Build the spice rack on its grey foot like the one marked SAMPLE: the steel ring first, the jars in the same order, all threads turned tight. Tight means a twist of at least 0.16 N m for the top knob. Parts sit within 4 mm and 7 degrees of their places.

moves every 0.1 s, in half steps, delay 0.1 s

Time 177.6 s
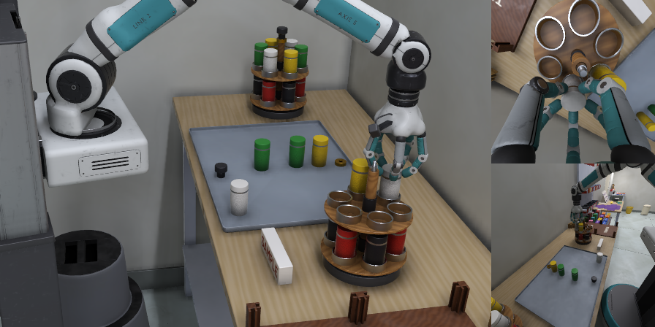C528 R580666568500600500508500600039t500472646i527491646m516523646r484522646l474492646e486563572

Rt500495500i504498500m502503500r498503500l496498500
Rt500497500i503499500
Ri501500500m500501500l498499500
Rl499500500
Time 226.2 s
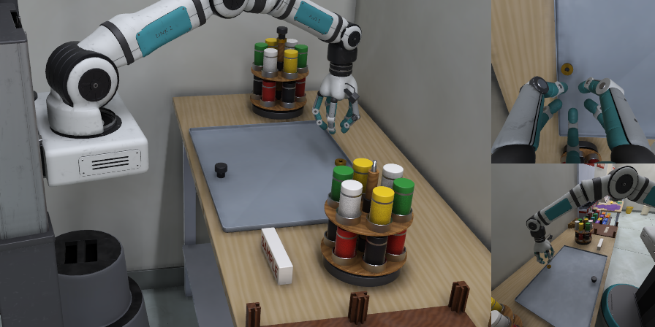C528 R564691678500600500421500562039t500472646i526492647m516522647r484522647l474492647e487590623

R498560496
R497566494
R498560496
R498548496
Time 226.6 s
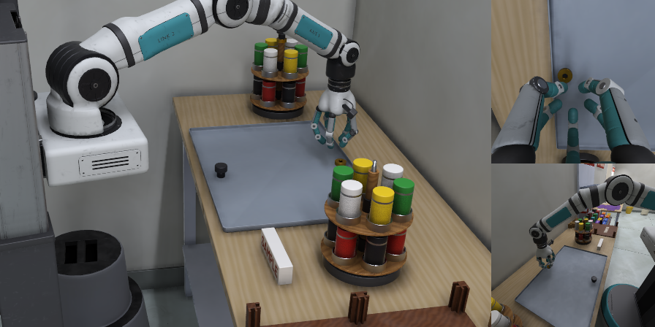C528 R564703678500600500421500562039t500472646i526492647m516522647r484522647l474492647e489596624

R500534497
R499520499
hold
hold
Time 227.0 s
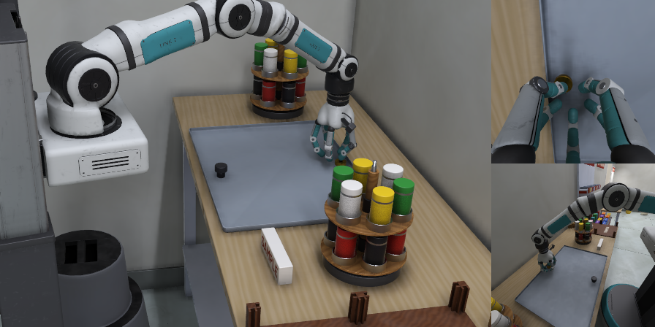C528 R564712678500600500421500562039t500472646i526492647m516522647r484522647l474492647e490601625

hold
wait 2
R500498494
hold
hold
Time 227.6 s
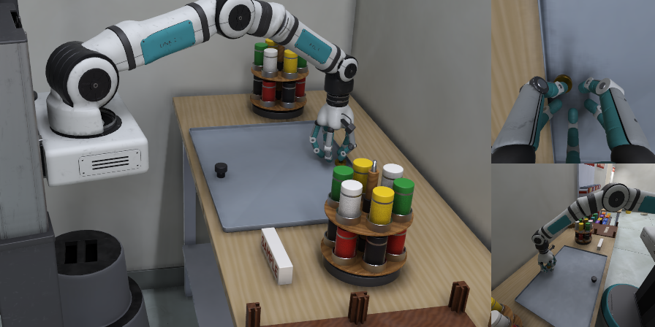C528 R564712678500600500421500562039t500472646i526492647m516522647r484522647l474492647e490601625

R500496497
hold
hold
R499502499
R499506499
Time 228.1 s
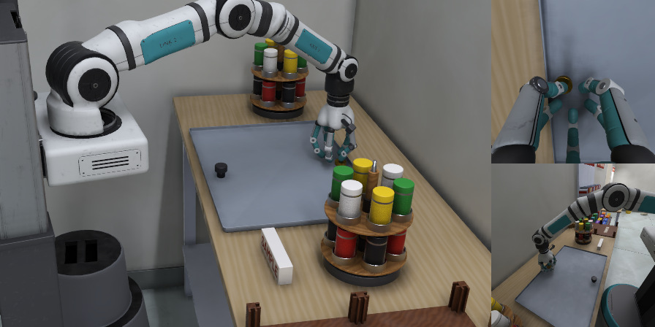C528 R564712677500600500421500562039t500472646i526492647m516522647r484522647l474492647e491601624

R498508496
R498506496
R498508496
R499510499
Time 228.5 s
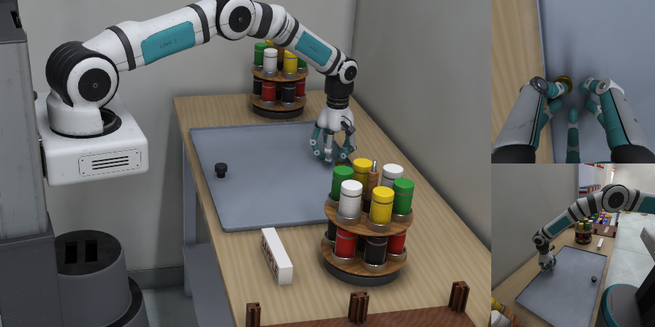C528 R564713677500600500421500562039t500473646i526492647m516522647r484522647l474492647e491602625

R499512499
R497498497t500497502
Rt500496503
Rt500496503
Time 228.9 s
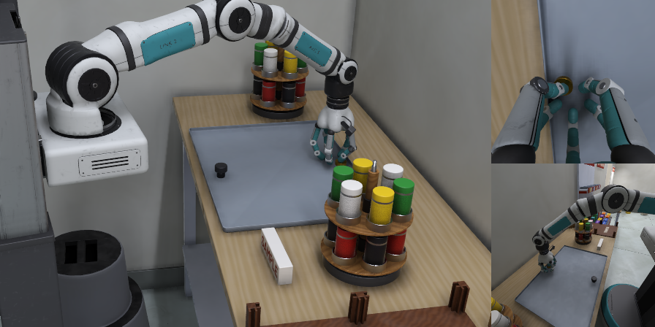C528 R564713678500600500421501562039t500473646i526492647m516522647r484522647l474492647e491603625

R498500496
Rt500497501
Rt500497501
R496502496
R487502494
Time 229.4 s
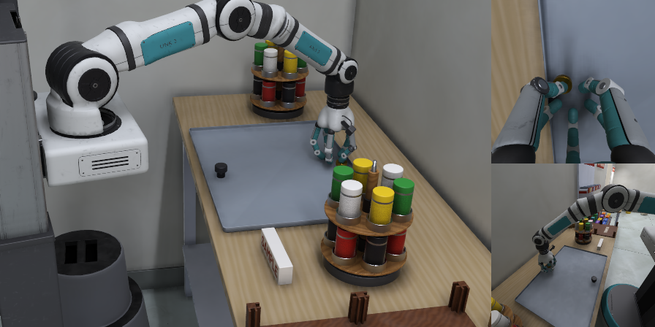C528 R564713677500600500421500562039t500472647i526492647m516522647r484522647l474492647e491603625

R475502491
R471502490t500498500
R471502490
R474502490t500499500
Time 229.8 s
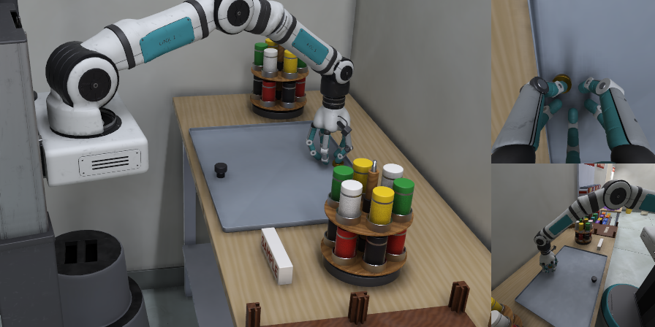C528 R561713677501600500421501562040t500471647i526492647m516522647r484522647l474492647e490598625

R478500491
hold
Rt500501500
hold
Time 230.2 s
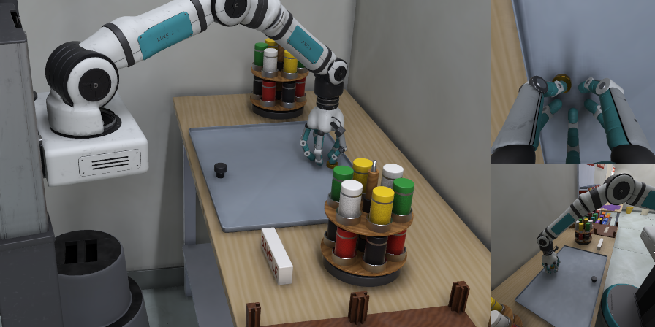C528 R557713675500600500421500562040t500470647i526492647m516522647r484522647l474492647e488595624

hold
hold
hold
R505488494
R512476489
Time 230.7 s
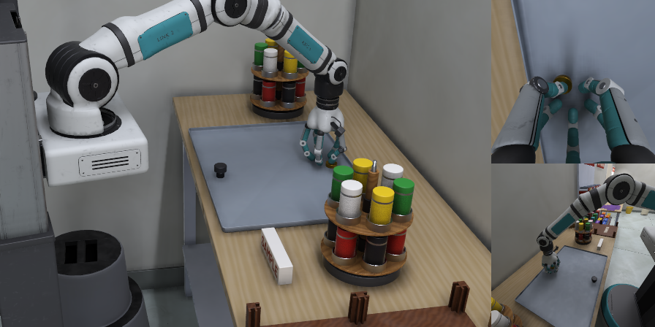C528 R557713675500600500421500562039t500472646i526492647m516522647r484522647l474492647e488595624

R519466485
R520462483
R518466486
R512476489
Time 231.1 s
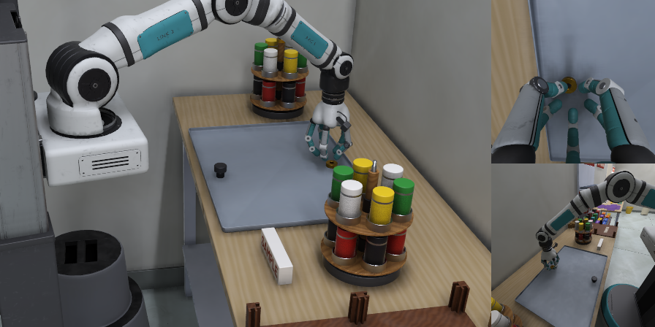C528 R561707673500600500421500562040t500472647i526492647m516522647r484522647l474492647e489592622

R505488494
R503494497
hold
hold
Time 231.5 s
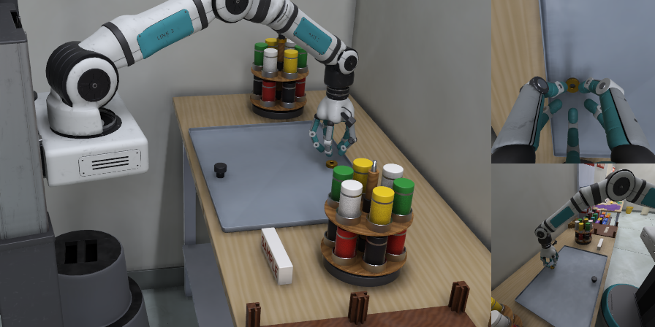C528 R563705672500600500421500562040t500472647i526492647m516522647r484522647l474492647e489592621

R498512493
R501524490500498500500
R501536490
R501538493t500502500i498501500m499498500r501499500l502500500
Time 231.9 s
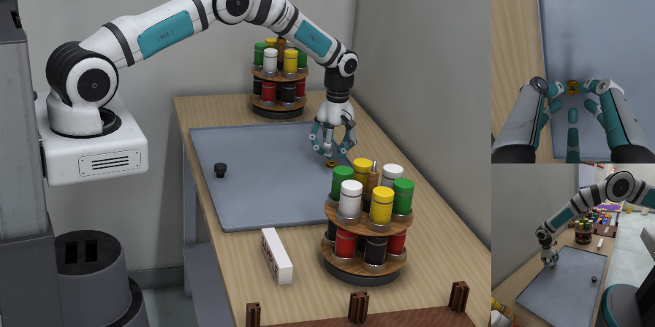C528 R563707671500600500421500561040t500472647i526492647m516522647r484522647l474492647e490593621

R498532496i498501499m499498499
R500520497t500505498i492502497m495493497r504494497l507502497
R499508499t500502500i498500500m499499500r501499500l501501500
Rt500503499i497501499m498498499r502497499l503501499
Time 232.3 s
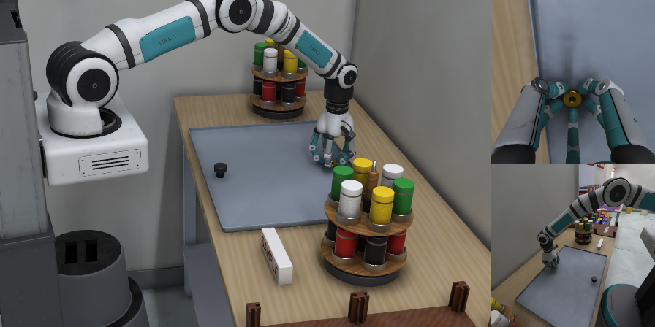C528 R563714671500600500421500561035t500474646i524492646m515520646r485521646l476492646e491598622

Rt500507497i492503496m495493496r505493496l509503496
Rt500509496i489504494m493490494r507490494l512504494
R500498497t500511494i484505491m490487491r510486491l517505491
Rt500512494i483505490m490486491r510486491l517506490
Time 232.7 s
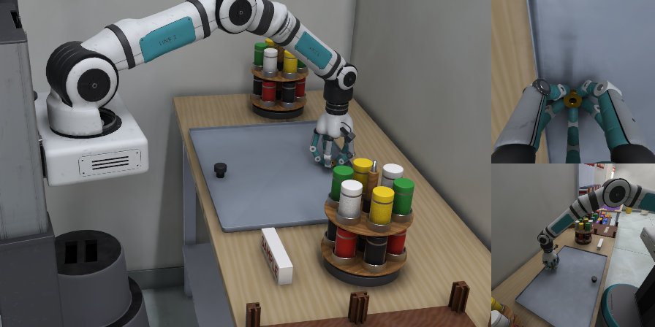C528 R563715671500600500421500561027t500478645i521494645m512517644r487518645l479493645e491598622

Ri483505491l517506491
hold
Rm491487492
hold
R499494499
R498478496
R500456492
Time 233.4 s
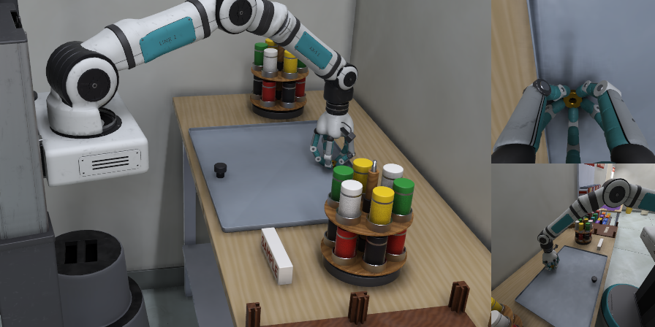C528 R563715671500600500421500561025t500479645i520494645m512516644r488517644l480493645e491598622

R502434474
R500422452
R503426428
R504438412
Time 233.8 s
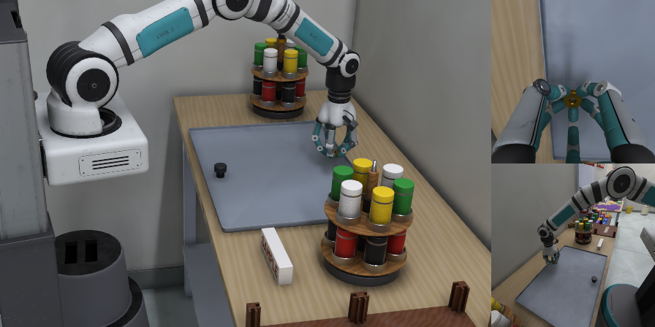C528 R563703666500600500421500561025t500479645i520494645m512516644r488517644l480493645e489587618

R505446405
R505448405
R505448405
R505448405
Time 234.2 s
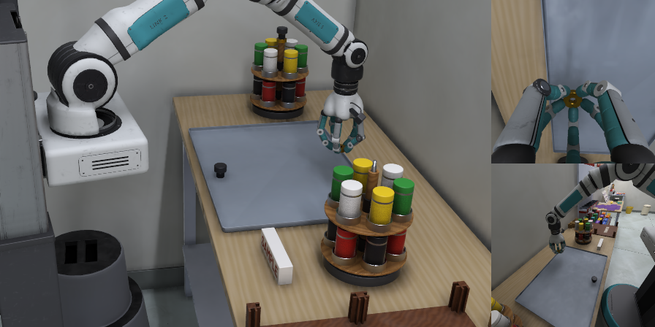C528 R564691647500600500421500561025t500479645i520494645m512516644r488517644l480493645e487574607

R504448404i483504491m490487492r508486492l517507491
R502448405
R504448406
R505448405
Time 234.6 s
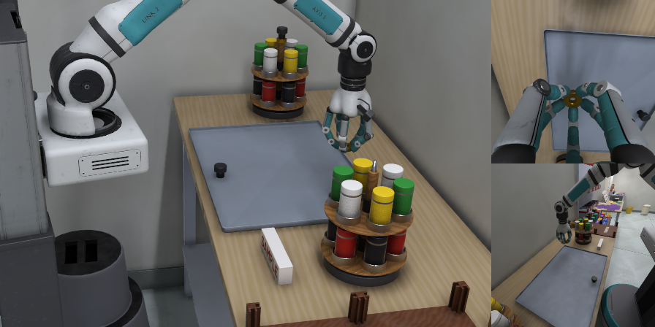C528 R565680627500600500421500561026t500479645i520494645m512516644r488517644l480493645e483564597

R505450405
R505450405
R505448405
R505448405
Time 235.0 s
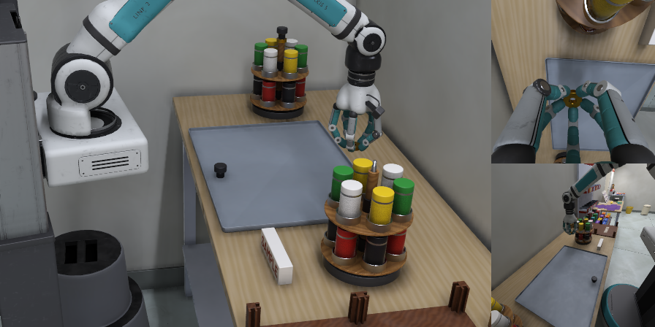C528 R566670607500600500421500561026t500479645i520494645m512516645r488517645l480493645e479557587

R504448406
R504448406
R504450406
R505450405
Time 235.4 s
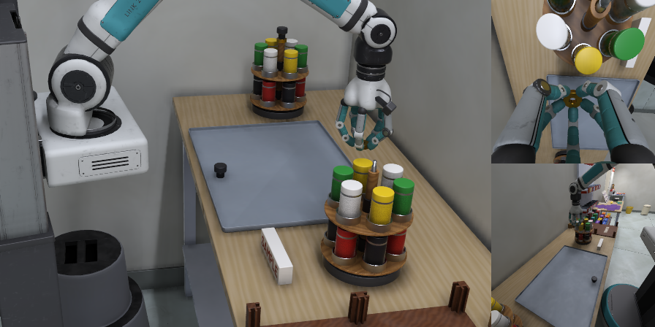C528 R567659587500600500421500561026t500479645i520494645m512516645r488517645l480493645e475553579

R504450406
R503452411
R502466421i483503491m490487491l517507489
R502486435
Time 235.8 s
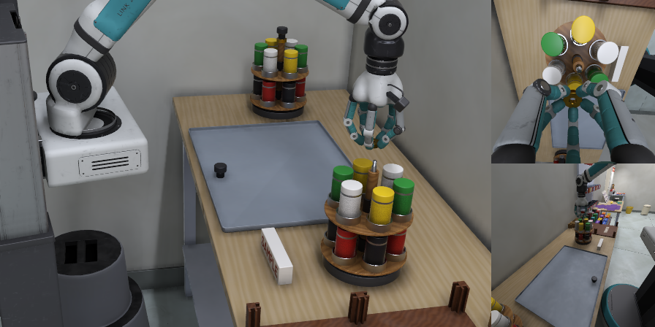C528 R568649567500600500421500561026t500479645i520494645m512516645r488517645l480493645e472551572

R501506460
R499520483
R498516496
hold
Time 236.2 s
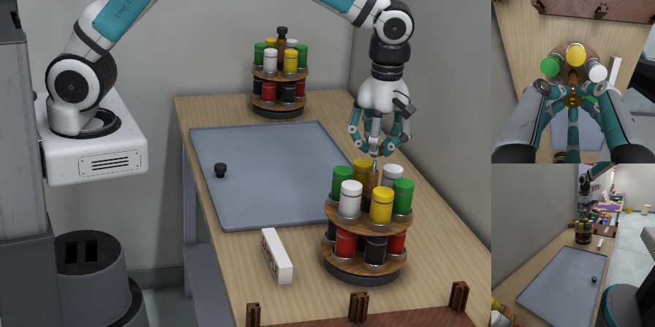C528 R568649558500600500421500561025t500479645i520494645m512516645r488517645l480493645e473552568

hold
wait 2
R497498503
hold
hold
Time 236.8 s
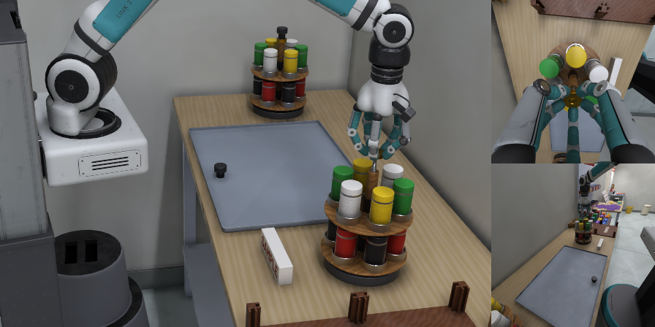C528 R568650558500600500421500561025t500479645i520494645m512516645r488517645l480493645e473552568

R497498500
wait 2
R499500499
R499504499
R497508500
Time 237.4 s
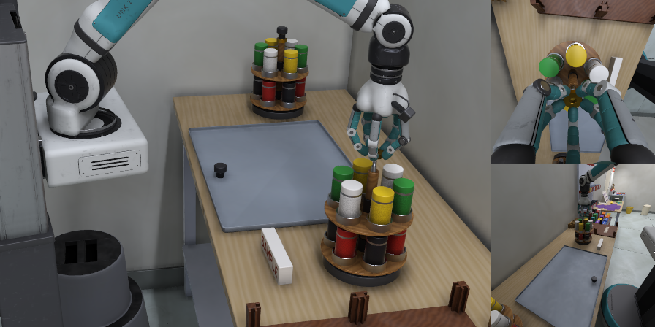C528 R568651558500600500421500561025t500479645i520494645m512516645r488517645l480493645e473552568

R497510500
R497510500
R497510500
R497510500
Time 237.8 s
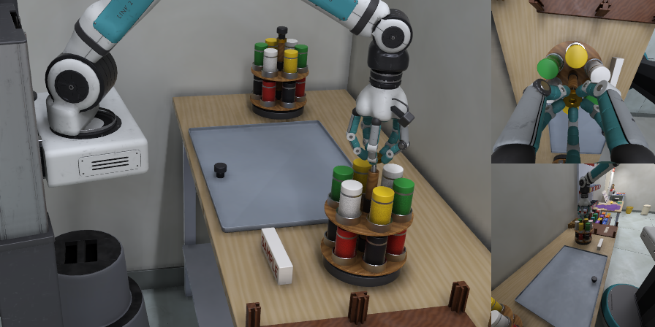C528 R568653558500600500421500561025t500479645i520494645m512516645r488517645l480493645e474552568

R499510499
R499508499
hold
R497500500
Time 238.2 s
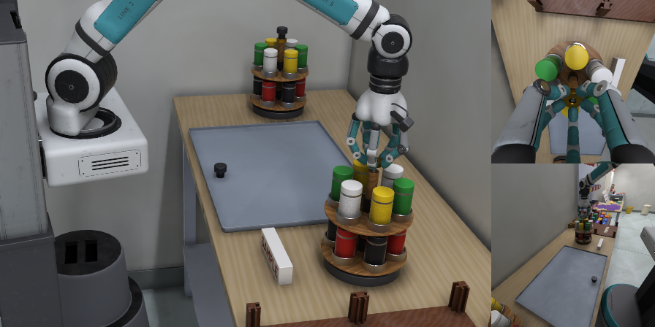C528 R568655558500600500421500561025t500479645i520494645m512516645r488517645l480493645e475553568

Rt500511495r507485492
hold
R497500500
R497506500
R499512499
